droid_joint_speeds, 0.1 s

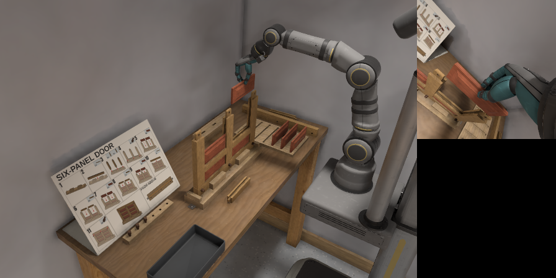R joints 0 4 3 80 0 60 2, 519 42 392, -3 2 -100, 100 3 -2, 4, tips 12 30 105, 17 47 105, 3 47 104. Torso joints 589. Base. Camera -109 1132 979, 49 -67 -56, -81 -59 0

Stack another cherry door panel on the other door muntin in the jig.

[-0.01, 0.02, 0.00, -0.01, -0.01, -0.01, 0.01, 1.00, 0.000, 0.000, 0.000, 0.000, 0.000, 0.000, 0.000, 0.000, 0.000, 0.000, 0.000, 0.000, 0.00]
